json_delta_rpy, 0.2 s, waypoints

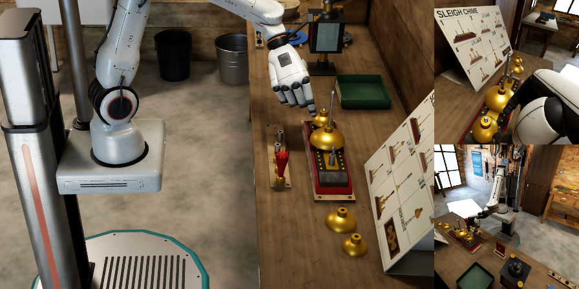R 627 72 129, 41 0 -91, 0 -100 0, 23, tips 22 36 177, 21 98 179, 9 61 99, -14 58 87, -30 56 79. Base. Camera 325 -1452 1040, 1 82 -57, 100 -2 -1

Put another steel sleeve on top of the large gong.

{"arm": {"position": {"x": -42.8, "y": -1.1, "z": -17.3}, "rotation": {"roll": 0.0, "pitch": -2.8, "yaw": -1.0}, "grip": 0.16, "thumb": {"thumb_x": 0.1, "thumb_y": 0.1, "thumb_z": 0.0}, "index": {"index_x": -0.2, "index_y": -0.7, "index_z": -0.1}, "middle": {"middle_x": 0.4, "middle_y": -0.5, "middle_z": 3.0}, "ring": {"ring_x": -0.1, "ring_y": 0.2, "ring_z": 2.6}, "little": {"little_x": 0.7, "little_y": -1.3, "little_z": 3.4}}, "base": {"forward": 0.0, "left": 0.1, "turn_left": 0.0}}
